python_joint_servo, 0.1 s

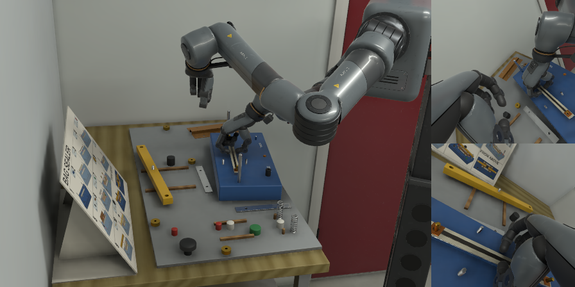R joints 24 12 -66 97 -6 -75 62, 461 103 74, 1 1 -100, 97 25 1, 5, tips 17 30 107, 25 61 109, 6 44 74, -13 40 66. L joints 17 66 -7 118 94 -78 -33, 501 251 283, 0 0 -100, -34 94 0, 10, tips 17 -28 108, 26 -65 110, 6 -44 75, -13 -40 66. Torso joints 814. Base. Camera 7 1547 840, 30 -85 -44, -94 -35 3
right.servo_j([0.411, 0.212, -1.155, 1.696, -0.112, -1.301, 1.089])
right.gripper.move(0.005)
right.move_thumb(0.017, 0.030, 0.107)
right.move_index(0.025, 0.061, 0.109)
right.move_middle(0.006, 0.044, 0.074)
right.move_ring(-0.013, 0.040, 0.066)
left.servo_j([0.302, 1.145, -0.129, 2.067, 1.647, -1.365, -0.569])
left.gripper.move(0.010)
left.move_thumb(0.017, -0.028, 0.108)
left.move_index(0.026, -0.065, 0.110)
left.move_middle(0.006, -0.044, 0.075)
left.move_ring(-0.013, -0.040, 0.066)
torso.move(0.814)
base.move(0.000, 0.000, 0.000)

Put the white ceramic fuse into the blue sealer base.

right.servo_j([0.415, 0.231, -1.124, 1.768, -0.088, -1.352, 1.054])
right.gripper.move(0.004)
right.move_thumb(0.017, 0.032, 0.107)
right.move_index(0.026, 0.061, 0.109)
left.servo_j([0.303, 1.145, -0.130, 2.068, 1.646, -1.365, -0.568])
left.gripper.move(0.009)
left.move_index(0.026, -0.065, 0.109)
left.move_middle(0.006, -0.043, 0.075)
